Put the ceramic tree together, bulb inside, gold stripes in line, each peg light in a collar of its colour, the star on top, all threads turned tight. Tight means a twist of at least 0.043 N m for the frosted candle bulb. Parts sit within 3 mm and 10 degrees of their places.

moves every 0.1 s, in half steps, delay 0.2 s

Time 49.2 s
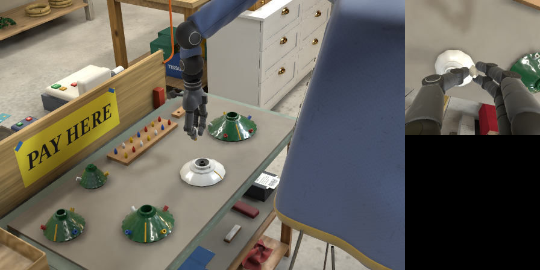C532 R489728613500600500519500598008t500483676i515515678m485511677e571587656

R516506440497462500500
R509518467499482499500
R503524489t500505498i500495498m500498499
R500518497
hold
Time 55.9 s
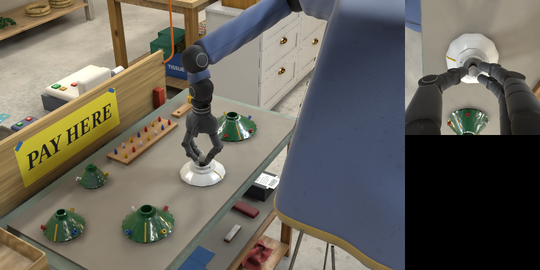C532 R494740599497600504402497521023t500477676i515522678m485522678e577619656

R500496500503406497500
R500496497503406497500
R499496499501404496500e497484503
R499498499501402496500
R499496499501402496500
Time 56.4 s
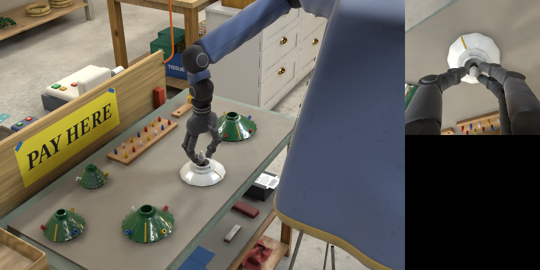C532 R494740599498600504422501437023t500477676i515522678m485522678e575615656

R501498499501402496500e496482501
R499496499503402497500
R497496497503402497500
R500498497501402496500
R499496499501402496500e494484500
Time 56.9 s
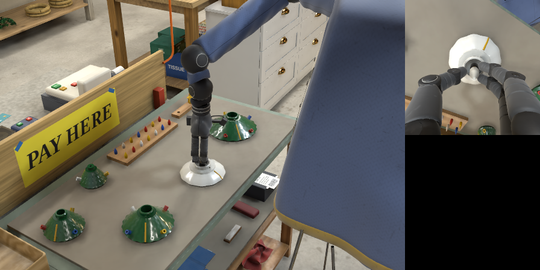C532 R493740600498600504503504400023t500477676i515522678m485522678e573611656

R499496496501402496500
R499498496503400497500e492480500
R500498494501400499500
R499496496500402497500
R501498496501402496500e493486499
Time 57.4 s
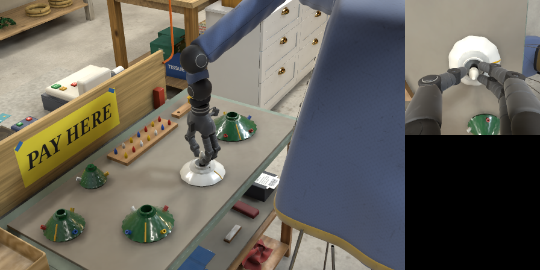C532 R493741600498600505581505442023t500477676i515522678m485522678e570607656

R501498496503402497500
R500496494503402497500
R501496496501402496500e491484497
R501496496501400496500
R501498496503402497500e489478497
